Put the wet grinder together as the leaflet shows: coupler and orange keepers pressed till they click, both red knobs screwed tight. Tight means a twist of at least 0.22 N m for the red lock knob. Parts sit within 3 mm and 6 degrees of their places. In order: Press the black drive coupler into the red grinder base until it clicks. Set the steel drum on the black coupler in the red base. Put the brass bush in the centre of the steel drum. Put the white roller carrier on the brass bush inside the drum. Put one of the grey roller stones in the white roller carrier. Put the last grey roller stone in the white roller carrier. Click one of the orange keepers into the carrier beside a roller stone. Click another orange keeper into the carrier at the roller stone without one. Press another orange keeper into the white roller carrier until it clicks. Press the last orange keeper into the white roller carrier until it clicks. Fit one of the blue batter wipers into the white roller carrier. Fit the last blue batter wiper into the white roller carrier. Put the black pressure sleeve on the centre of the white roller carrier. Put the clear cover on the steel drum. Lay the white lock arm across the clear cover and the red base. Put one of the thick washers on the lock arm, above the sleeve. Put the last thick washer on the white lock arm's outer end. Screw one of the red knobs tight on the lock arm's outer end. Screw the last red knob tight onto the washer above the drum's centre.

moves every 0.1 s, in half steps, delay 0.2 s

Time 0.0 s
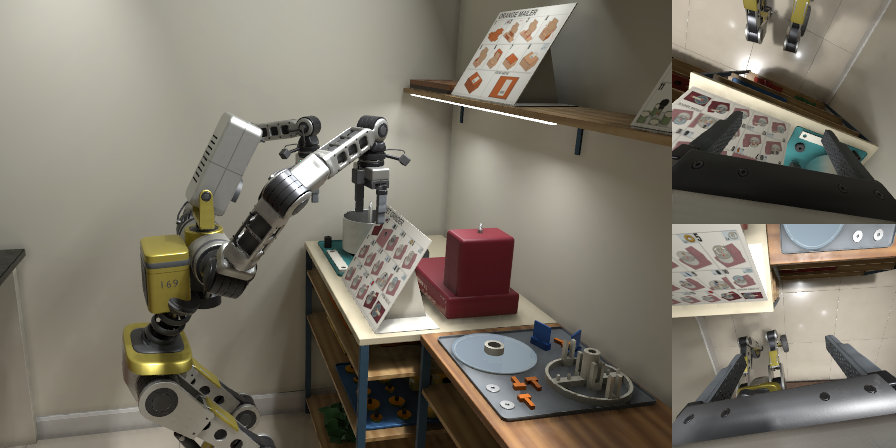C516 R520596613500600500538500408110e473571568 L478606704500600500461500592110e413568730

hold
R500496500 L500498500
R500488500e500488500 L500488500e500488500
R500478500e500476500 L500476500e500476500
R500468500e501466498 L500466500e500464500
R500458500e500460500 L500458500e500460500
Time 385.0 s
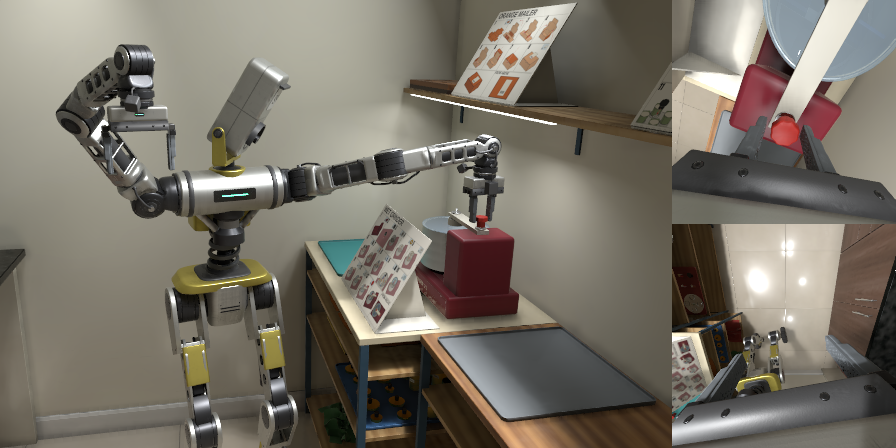C516 R399558556500600500410500456110e352534600 L605614675500600499579500561047e537571656

L500500500500410502500
L500500500500444502500
L500500500500478500500
L500500500
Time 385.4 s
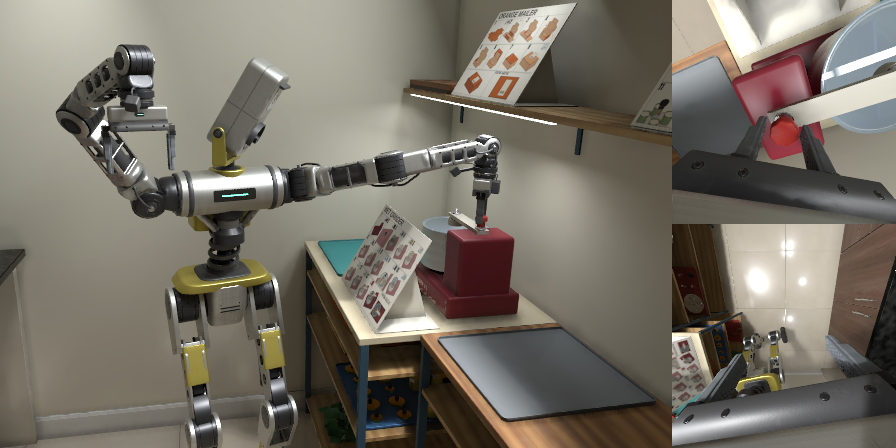C516 R399558556500600500410500456110e352534600 L605614675499600500527501596047e537572656

hold
L500500500500502500460
L500500500500500500460
L500500500500500500460
L500500500500500500490
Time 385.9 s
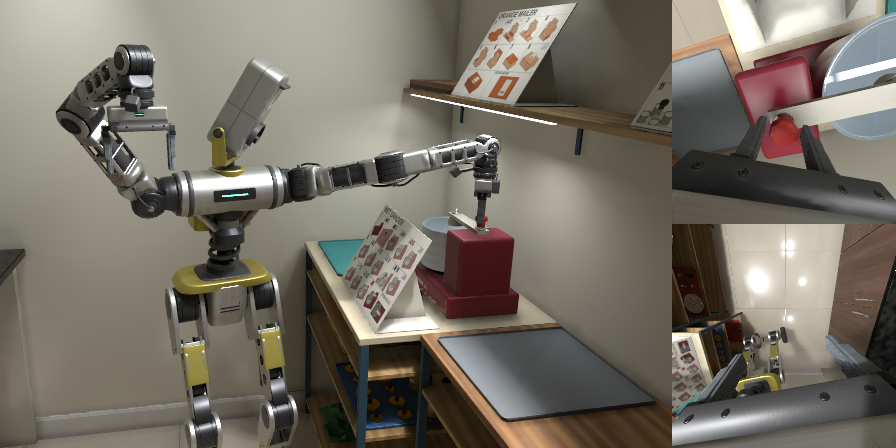C516 R399558556500600500410500456110e352534600 L605614675500600500526500597037e537572656

L500500500500500500490
L500500500500500500490
L500500500500502500500
L500500500500526500500
L500500500500558500500
L500500500500590500500
L500500500500610500500
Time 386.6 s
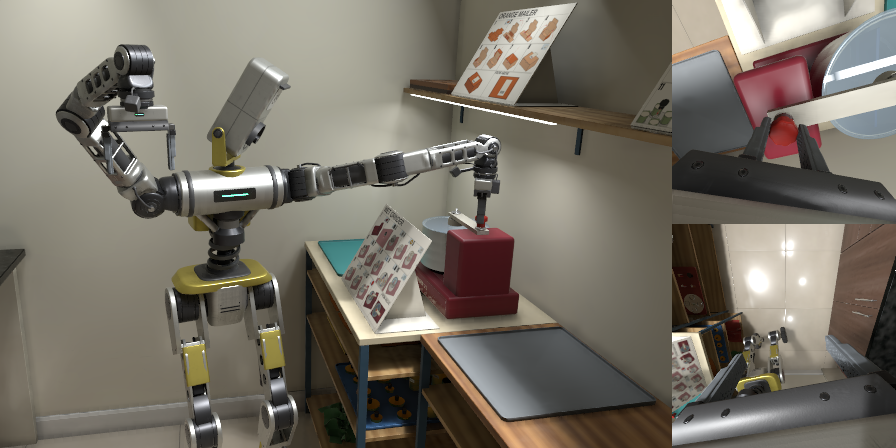C516 R399558556500600500410500456110e352534600 L605614675500600500538500592036e537572656

L500500498500618500500
L498500498500622498500e496484498
L498500498498622498500
L498500496500622500500
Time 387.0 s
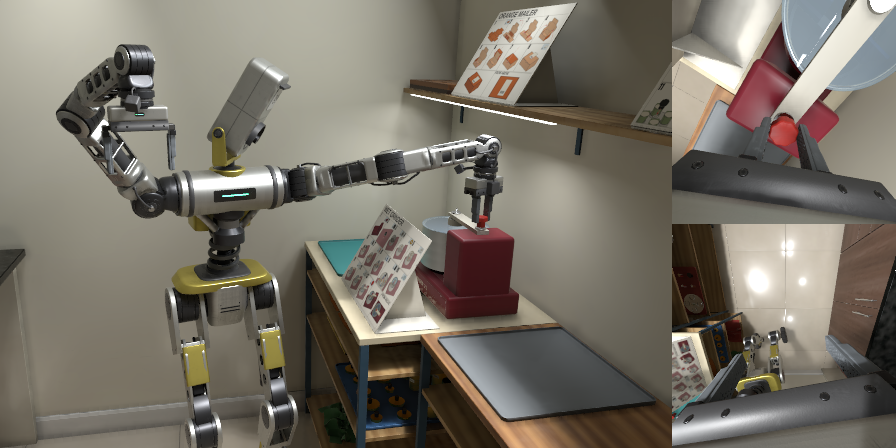C516 R399558556500600500410500456110e352534600 L606614675500600500593500537036e537570657

L496500496500622498500
L496500496498622498500
L494500497498622500500
L494500497498622500500
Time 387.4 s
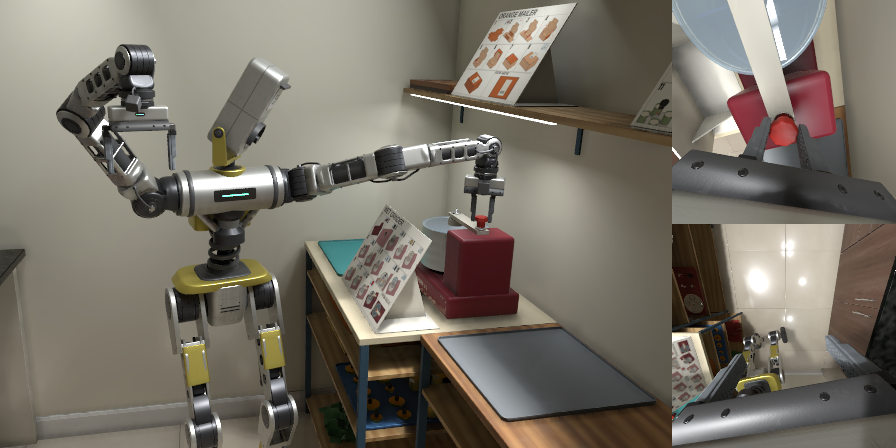C516 R399558556500600500410500456110e352534600 L606614675500600500587500451036e536568658

L494500499498622500500
L492500499498622500500
L492500499498622500500
L492500501498622502500
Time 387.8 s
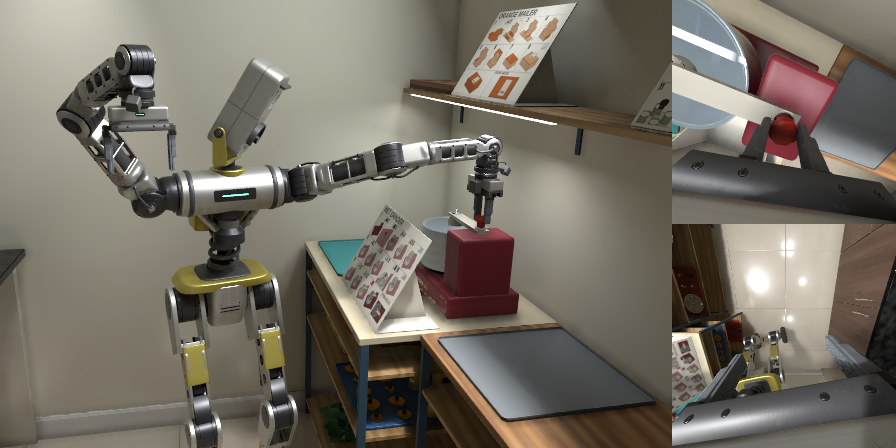C516 R399558555500600500410500456110e351534600 L606614675500600500516500401036e536566658

L492500501498622502500
L492500503498622502500
L492500503500622502500
L492500503500620502500
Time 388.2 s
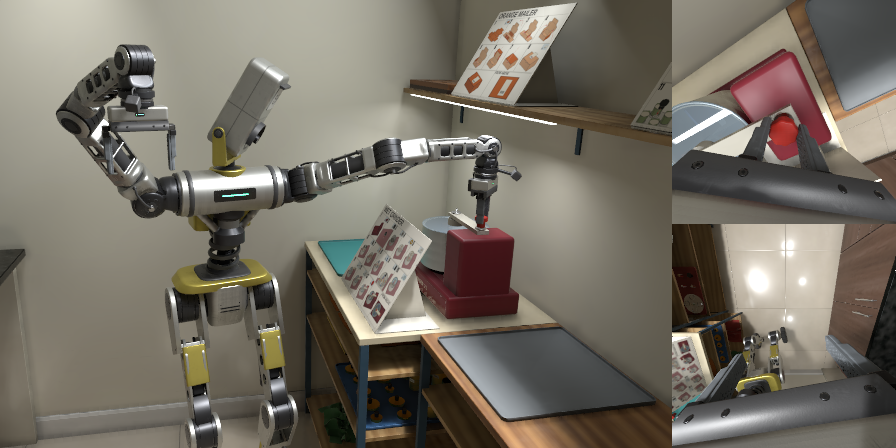C516 R399558555500600500410500456110e351534600 L606614674501600500433500426036e535563659

L494500505500620502500
L494498505500622502500e498480518
L494498505500622500500
L496498504500620500500
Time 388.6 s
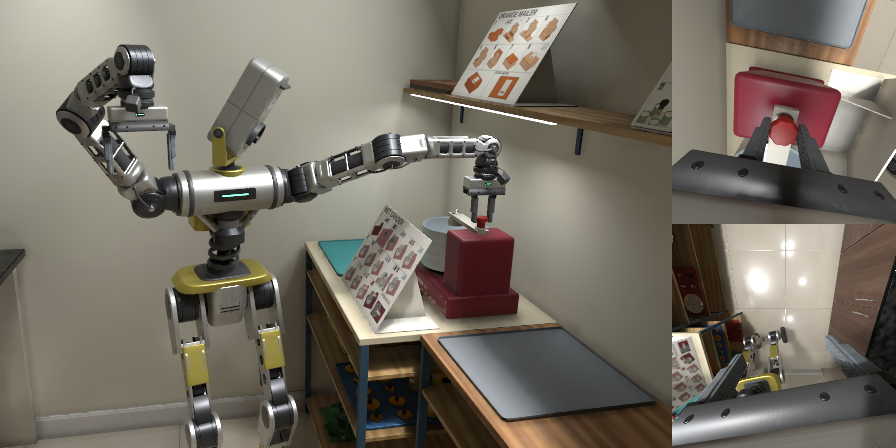C516 R399558555500600500410500456110e351534600 L606614674500600499400500506036e535560662

L496498504500606500500
L498498504500588500500
L498498504500556500500
hold
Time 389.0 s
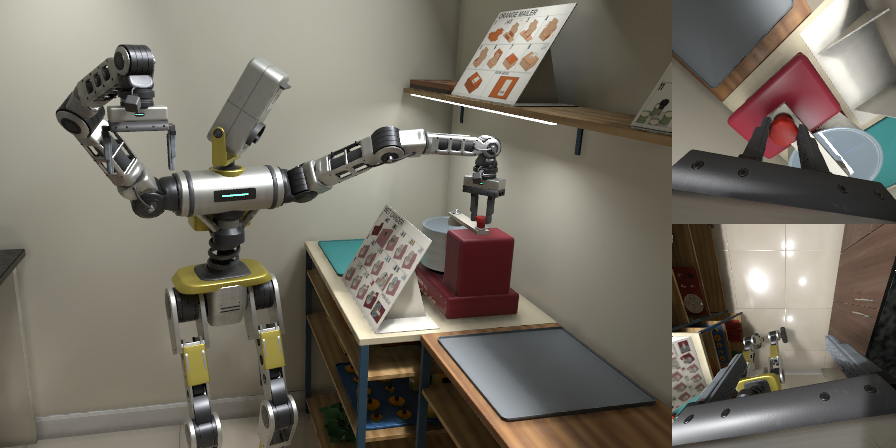C516 R399558555500600500410500456110e351534600 L605614674500600499436500577036e534557664

L498498502500504500500
hold
L500498502500500500511
L500500502
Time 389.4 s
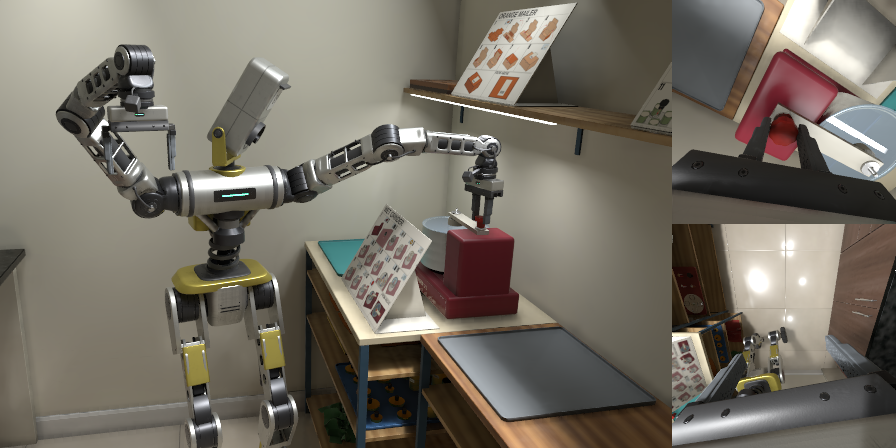C516 R399558555500600500410500456110e351534600 L605614674499600499451500587036e534557665

L498502502500496500500
L500502500500472500500
L500500500500442500500
L500500500500412500500
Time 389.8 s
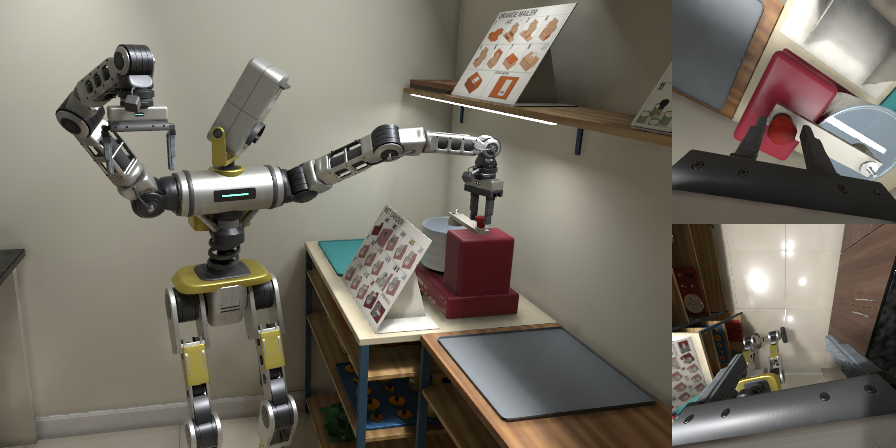C516 R399558556500600500410500456110e351534600 L605614675500600499444500583047e534557664

L500502500500390500500
L500502500500380502500
L500500500500378502500
L500500500500380500500
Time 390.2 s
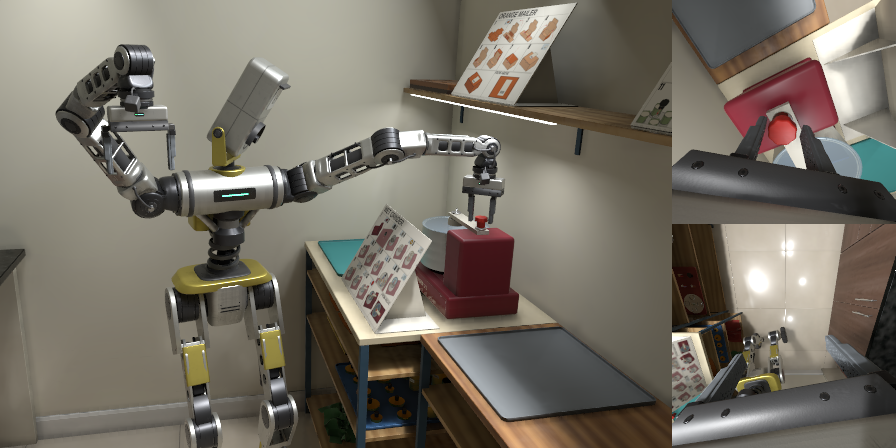C516 R399558555500600500410500456110e351534600 L605615675500600499403500523047e535560662

L500500500500380500500
L500500500500378500500
L500500500500378502500
L500500500500378502500
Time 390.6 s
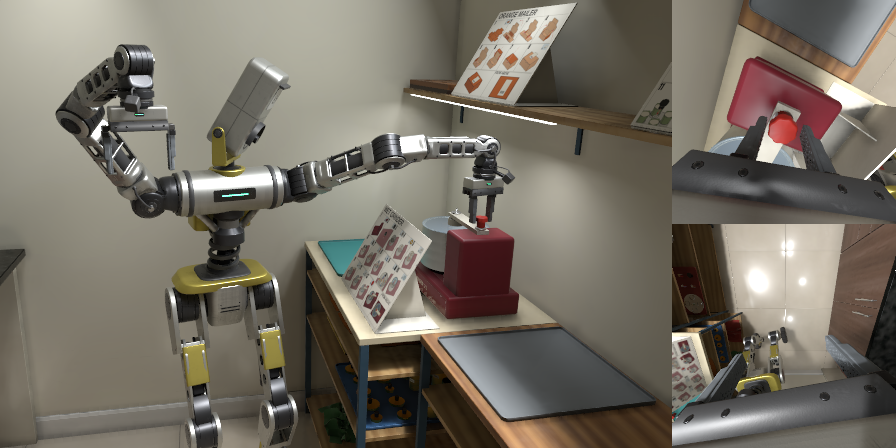C516 R399558555500600500410500456110e351534600 L605615675500600499421500439047e535562659

L500500502500378502500
L500500500500378500500
L500500500502378500500
L500500500502380502500
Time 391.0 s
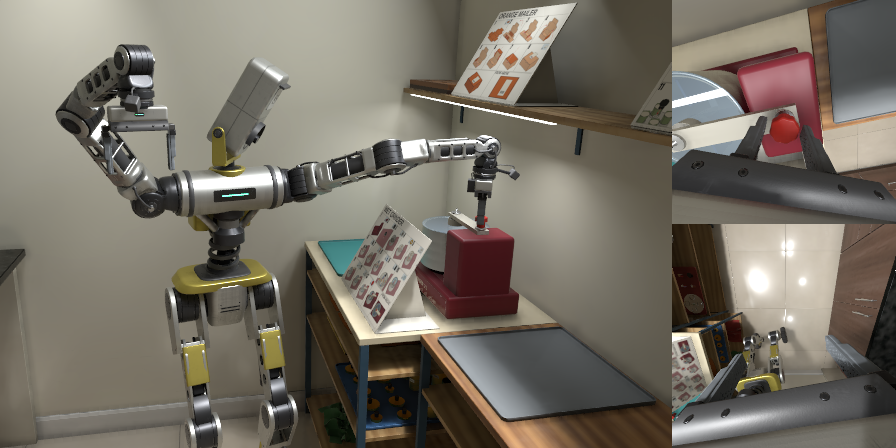C516 R399558556500600500410500456110e351534600 L605615675500600499499499400047e536565658

L500500500500380502500
L500500502500378500500
L500500500500378500500
L500500498500378500500
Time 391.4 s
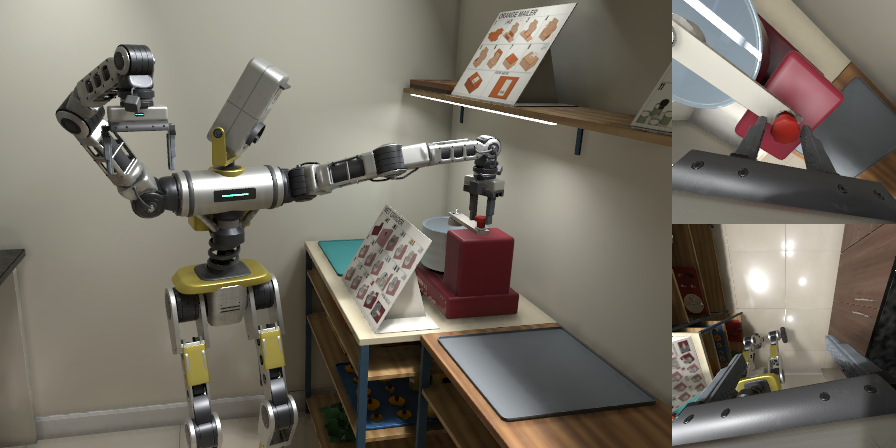C516 R399558556500600500410500456110e351534600 L605615675500600500577500436047e536568657

L500500500500378500500
L500500500500378502500
L500500500500378502500
L500502502500378500500
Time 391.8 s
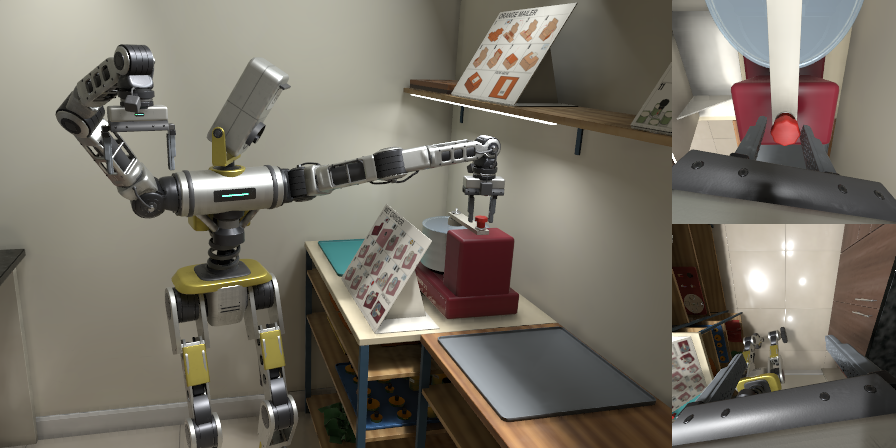C516 R399558555500600500410500456110e351534600 L605614675500600499598500520047e536570656

L500502500500380500500
L500500500500392500500
L500498500500412500500
L500500500500446500500
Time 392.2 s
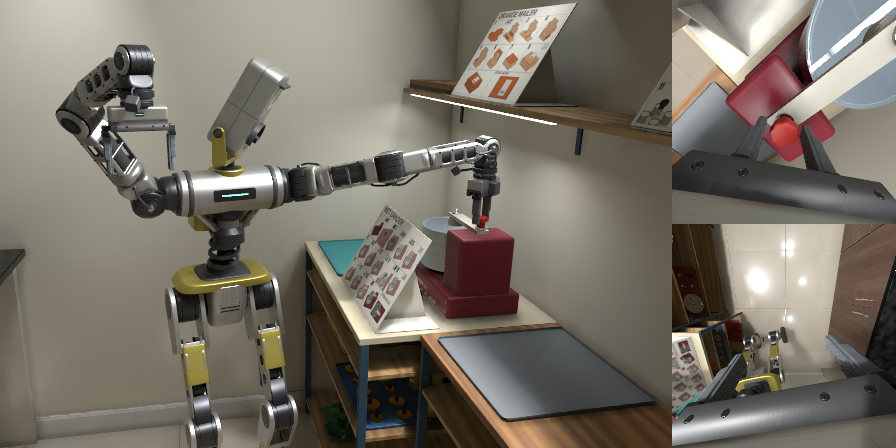C516 R399558555500600500410500456110e351534600 L605615675500600500549500587047e537572656

L500500500500478500500
L500500500
hold
L500500500500500500460
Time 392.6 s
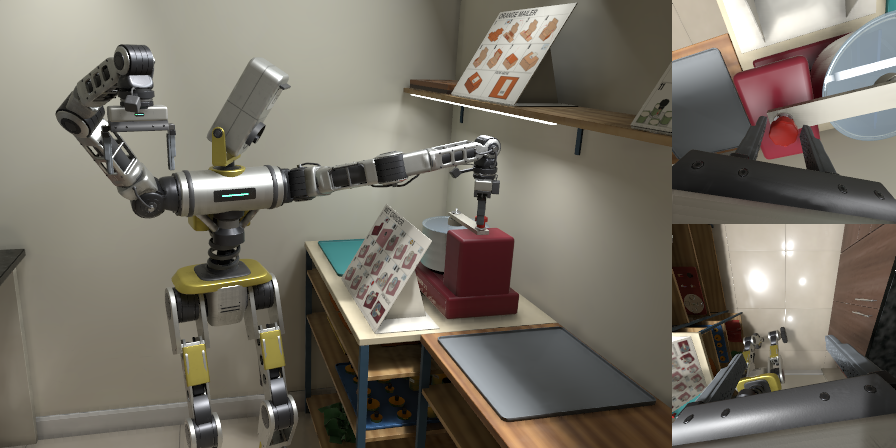C516 R399558556500600500410500456110e351534600 L605615675500600500526500597047e537572656

L500500500500500500460
L500500500500500500460
L500500500500500500490
L500500500500500500490
L500500500500500500490
L500500500500502500500
L500500500500526500500
L500500500500558500500
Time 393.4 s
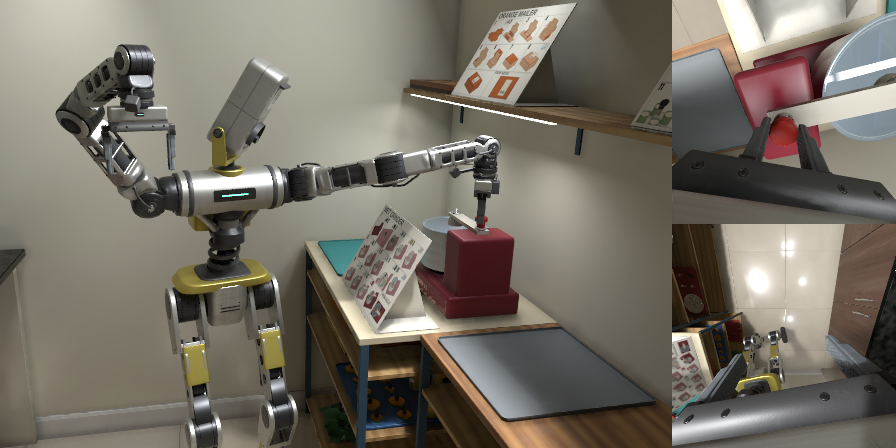C516 R399558555500600500410500456110e351534600 L605615675500600500526500597036e537572656

L500500500500590500500
L500500500500610500500
L500500498500618500500
L500500498500620500500
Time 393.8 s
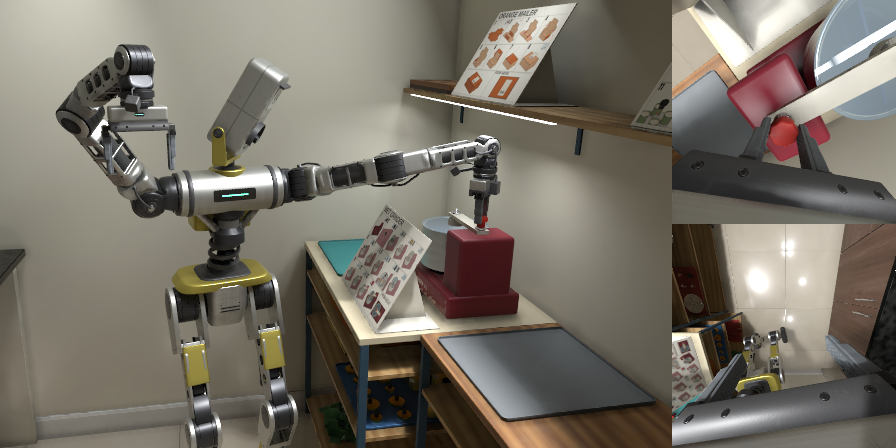C516 R399558556500600500410500456110e351534600 L605615675500600500568500573036e537571656

L498500498500622500500
L498500496500622500500e494484503
L496500496500622500500
L496500496498622500500
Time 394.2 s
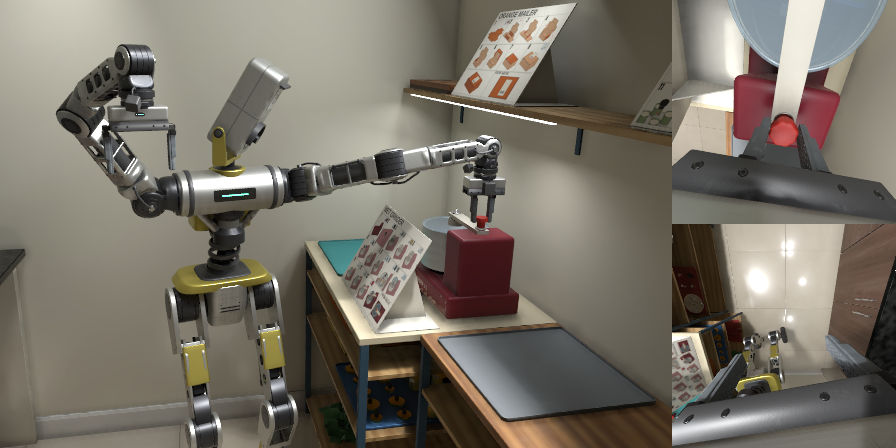C516 R399558556500600500410500456110e352534600 L606615675500600500600500494036e537569657

L494500497498622500500
L494500497498622500500
L492500497498622500500
L492500499498622500500
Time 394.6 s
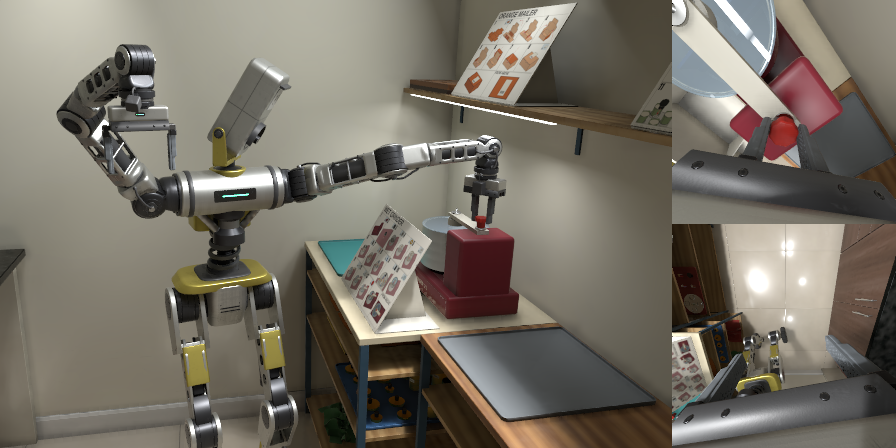C516 R399558556500600500410500456110e352534600 L606615675500600500558500418036e536567658

L492500499498622502500
L492500501498622502500
L492500501500622502500
L492498503500620502500
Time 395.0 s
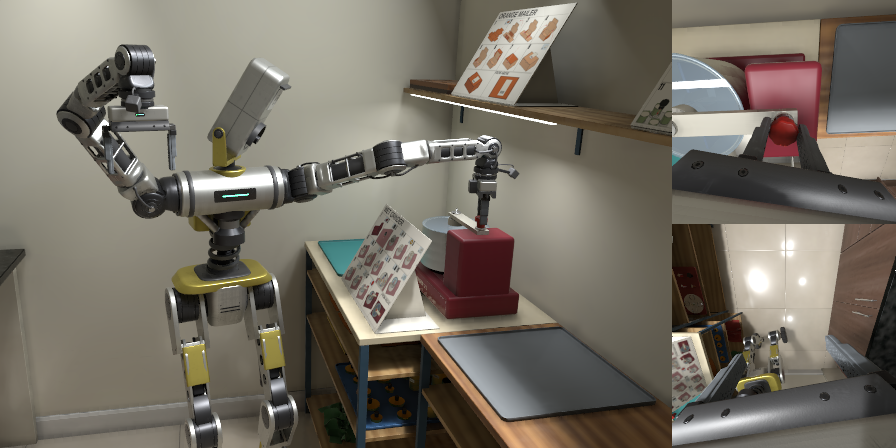C516 R399558555500600500410500456110e352534600 L606615675501600500472500404036e535564659

L492498503500620502500
L492498505500620502500
L492498505500622502500
L494498505500622500500
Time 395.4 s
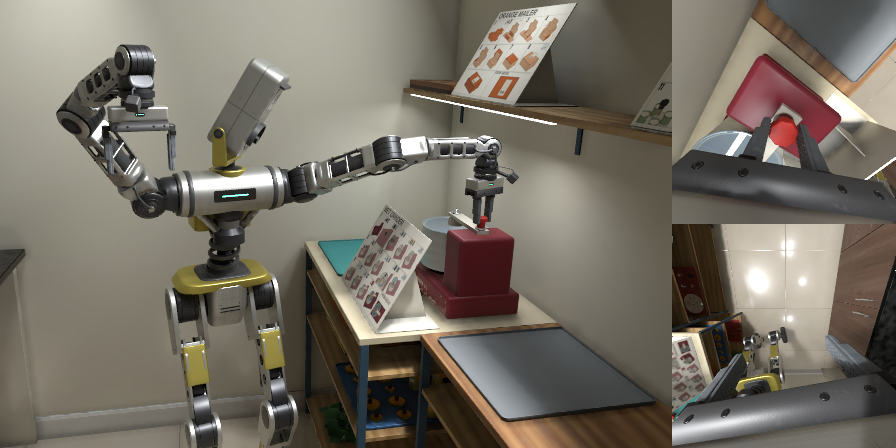C516 R399558555500600500410500456110e352534600 L606615674501600499408500461036e535562660

L494498505500620500500
L496498504500620500500
L496498504500608500500
L498498504500588498500
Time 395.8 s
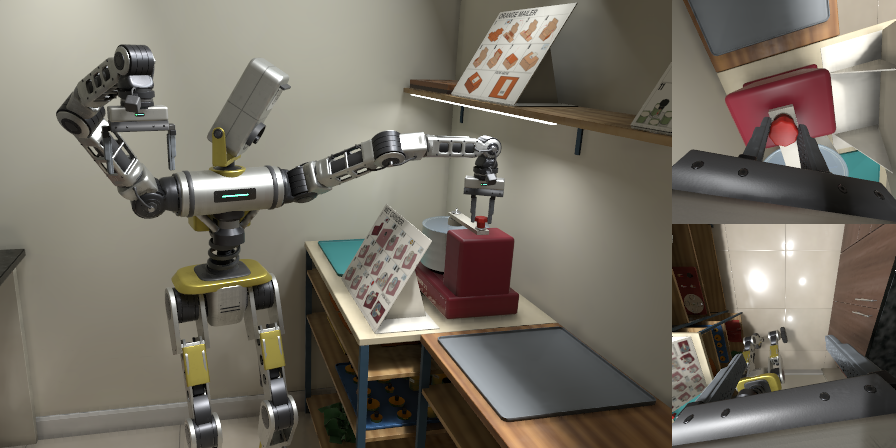C516 R399558555500600500410500456110e352534600 L606615674500600499412500547036e534559663

L498498504500554498500
L498498504500522498500
hold
hold
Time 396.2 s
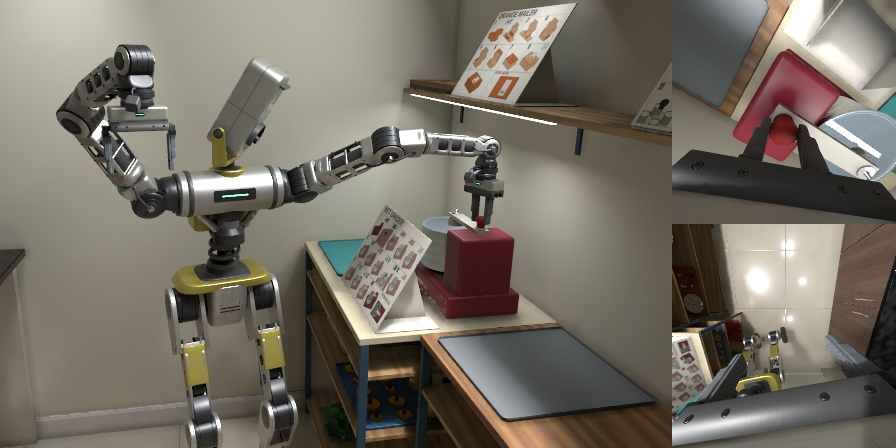C516 R399558555500600500410500456110e352534600 L605615674499600499449500586036e534558664

L500498504500500500511
hold
L500500502
hold
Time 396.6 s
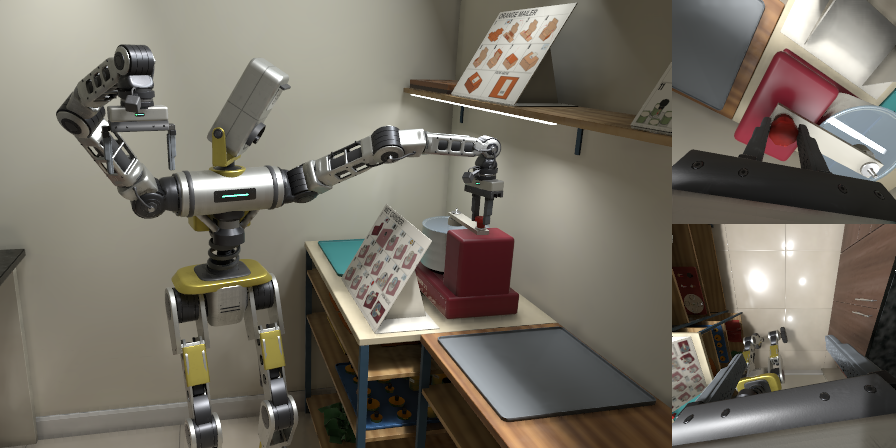C516 R399558555500600500410500456110e352534600 L605615675499600500450500587047e534558664

L500502498500496500500
L500500500500474500500
L500500502500446500500
L500500500500418500500
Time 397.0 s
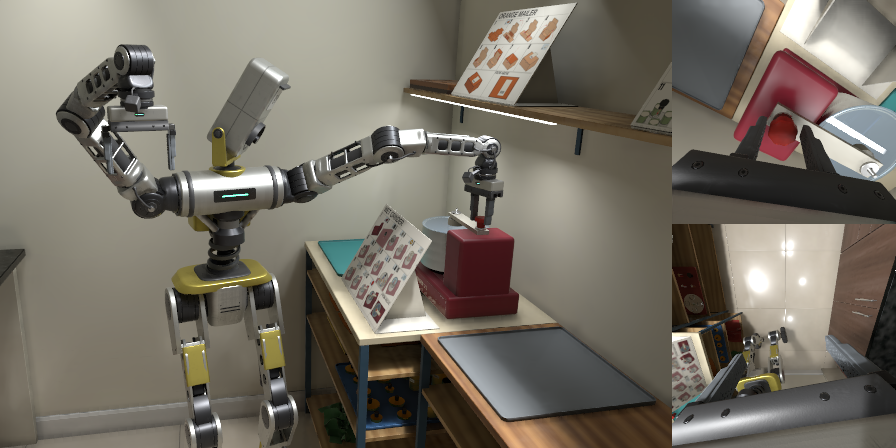C516 R399558555500600500410500456110e352534600 L605615675500600499447500585047e534558664

L500500500500398500500
L500500500500388500500
L500500500500386500500
L500500500500388502500
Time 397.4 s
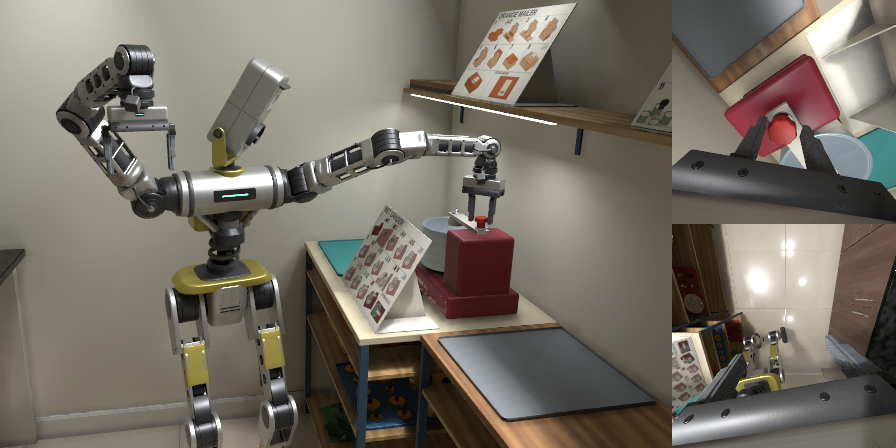C516 R399558555500600500410500456110e352534600 L605615675500600499407500537047e535560661

L500500500500388502500
L500500500500386500500
L500500498500386500500
L500500498500386500500
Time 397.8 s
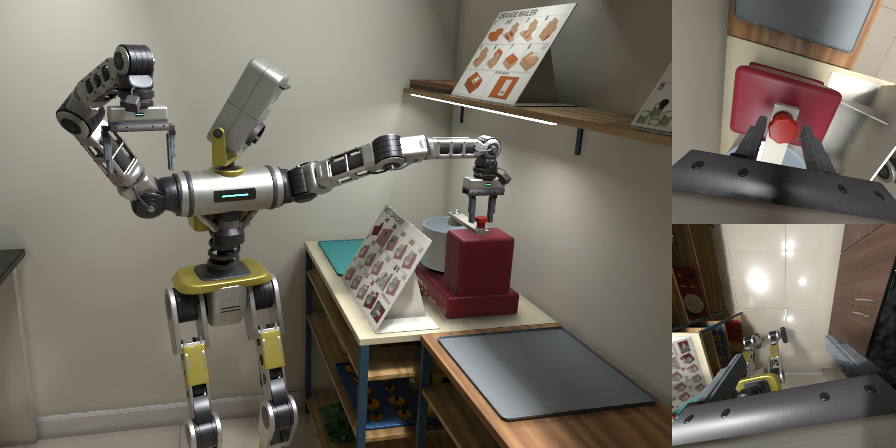C516 R399558556500600500410500456110e352534600 L605615675499600499410499456047e535563659

L500500500500386500500
L500500502500388500500
L500500502500388502500
L500500500500386502500
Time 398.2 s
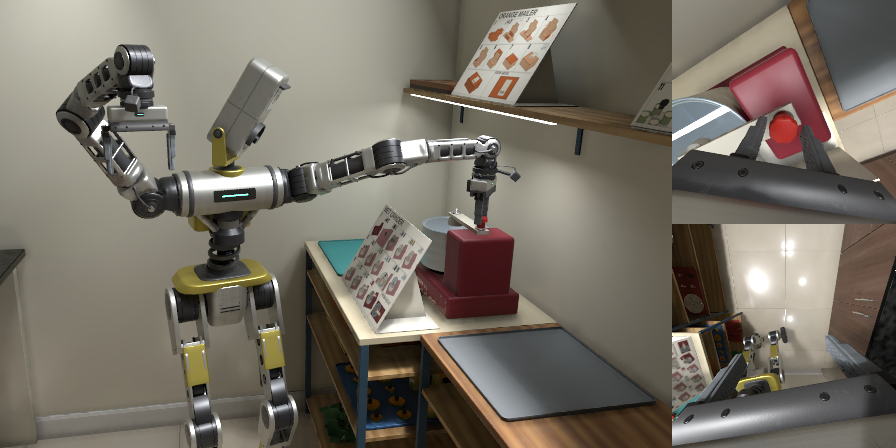C516 R399558556500600500410500456110e352534600 L605615675500600499472499404047e535566658

L500502500500386502500
L500500500500386500500
L500500500500386500500
L500500500500388500500
